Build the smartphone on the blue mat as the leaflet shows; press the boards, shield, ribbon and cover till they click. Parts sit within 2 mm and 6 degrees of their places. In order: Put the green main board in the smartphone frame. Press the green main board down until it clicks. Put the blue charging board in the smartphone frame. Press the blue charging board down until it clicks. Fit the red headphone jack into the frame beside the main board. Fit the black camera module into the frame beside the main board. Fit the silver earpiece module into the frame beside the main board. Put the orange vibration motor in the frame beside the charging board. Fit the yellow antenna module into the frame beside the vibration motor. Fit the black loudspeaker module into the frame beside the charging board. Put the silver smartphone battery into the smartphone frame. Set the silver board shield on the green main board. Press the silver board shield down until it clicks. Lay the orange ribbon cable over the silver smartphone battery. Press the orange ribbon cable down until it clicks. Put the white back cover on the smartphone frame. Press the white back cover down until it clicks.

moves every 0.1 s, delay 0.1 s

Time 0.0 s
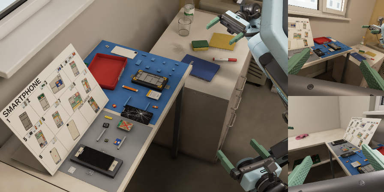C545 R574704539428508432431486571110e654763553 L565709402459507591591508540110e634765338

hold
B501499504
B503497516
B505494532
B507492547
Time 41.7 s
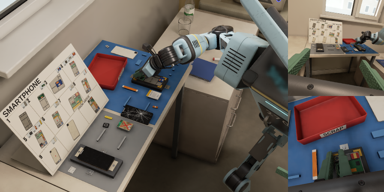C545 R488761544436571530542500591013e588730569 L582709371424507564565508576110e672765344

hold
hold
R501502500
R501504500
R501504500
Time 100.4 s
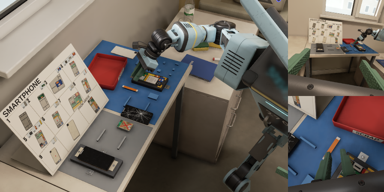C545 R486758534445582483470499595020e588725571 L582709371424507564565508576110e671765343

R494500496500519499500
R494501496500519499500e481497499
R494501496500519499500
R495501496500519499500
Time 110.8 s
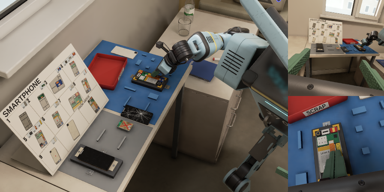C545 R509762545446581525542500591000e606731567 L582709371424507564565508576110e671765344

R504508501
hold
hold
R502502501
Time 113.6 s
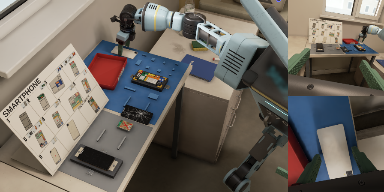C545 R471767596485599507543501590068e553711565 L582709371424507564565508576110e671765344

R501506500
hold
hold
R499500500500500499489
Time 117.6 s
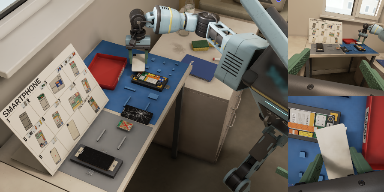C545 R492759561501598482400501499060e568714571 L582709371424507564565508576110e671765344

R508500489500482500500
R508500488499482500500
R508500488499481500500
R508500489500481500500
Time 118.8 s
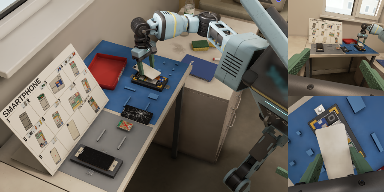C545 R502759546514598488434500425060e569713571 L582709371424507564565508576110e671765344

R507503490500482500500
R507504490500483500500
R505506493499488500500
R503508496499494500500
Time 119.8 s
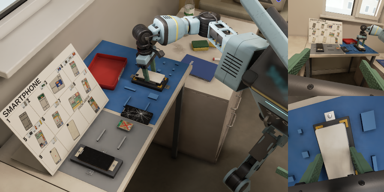C545 R505762542516598492457499410060e570713572 L582709371424507564565508576110e671765344

R500500496
R500503497
R500506499500499501500
R500506500
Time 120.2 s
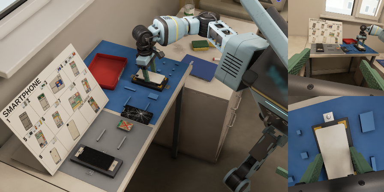C545 R505762541516598493457500409060e569713571 L582709371424507564565508576110e671765344

R500503500500500500500
hold
R500501500500500500504
hold
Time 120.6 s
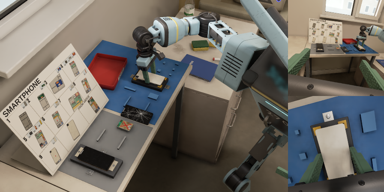C545 R505764541516598493458500409060e569714571 L582709371424507564565508576110e671765344

R500500500
R500496500
R500492500
R500494500
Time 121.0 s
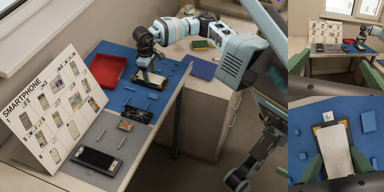C545 R505763541516598493458500409064e570714571 L582709371424507564565508576110e671765344

hold
hold
R500500500500500500460
R500500500500500500460
R500500500500500500460
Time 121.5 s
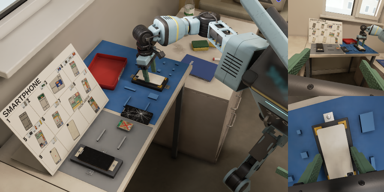C545 R505762541516598493458500409063e570713571 L582709371424507564565508576110e671765344

R500500500500500500460
R500500500500500500466
hold
hold
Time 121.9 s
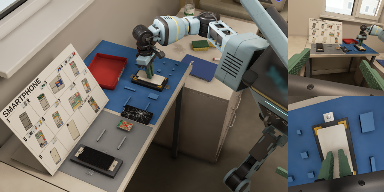C545 R505762541516598493458500409005e570713571 L582709371424507564565508576110e671765344

hold
hold
R502500499
R505501498
R504503499
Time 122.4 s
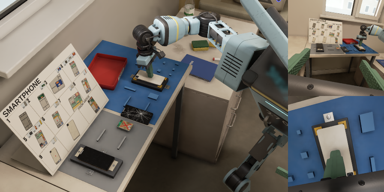C545 R506762541516598493458500409000e570714572 L582709371424507564565508576110e671765344

R502504500
R500503500
hold
hold
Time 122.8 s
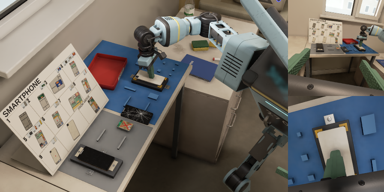C545 R507763540516598493458500409000e571714572 L582709371424507564565508576110e671765344

R500505499
R500508499
R500510500
R500512500
hold
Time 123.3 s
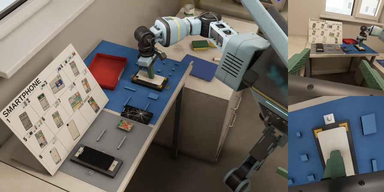C545 R507763540515599493458500409000e571714572 L582709371424507564565508576110e671765344

hold
hold
R500502500
R500493500500500499540
R501483499500500499540
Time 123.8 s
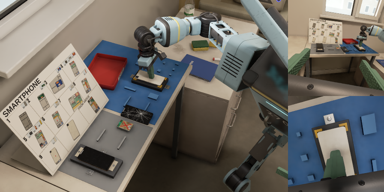C545 R507763540516599493458500409000e571714572 L582709371424507564564508576110e672765344

R503474498500500500540e500488502
R507468496500500500540e502484503
R513465493500500500540e505486503
R519465490500500500526e509486504
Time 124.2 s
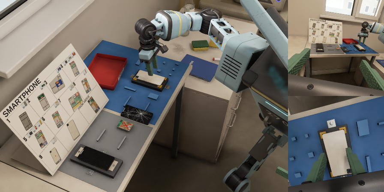C545 R509751539516599493458500409051e571710572 L582709371424507564565508576110e671765343

R523468487e510488504
R522473487e509494503
R519478489e506498502
R514483491e503500501
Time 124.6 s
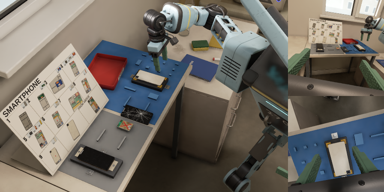C545 R518738534515599493458500409069e575706574 L582709371424507564565508576110e672765344

R511487493e502500500 Le500500499
R506493497e502500500
R502498499e500499500
hold
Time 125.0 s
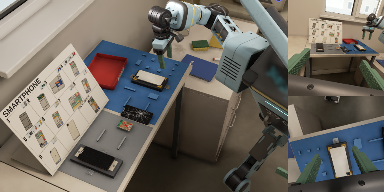C545 R522734532515599493458500409069e576706574 L582709371424507564565508576110e672765344

hold
hold
hold
hold
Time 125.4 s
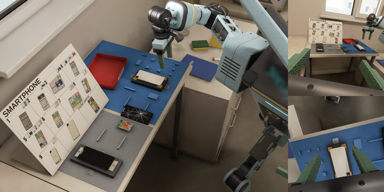C545 R522734532516599493458500409069e576705574 L582709371424507564565508576110e672765343

hold
hold
hold
hold
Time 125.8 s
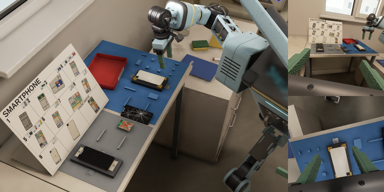C545 R522734532516599493458500409069e576705574 L582709371424507564565508576110e672765343

done
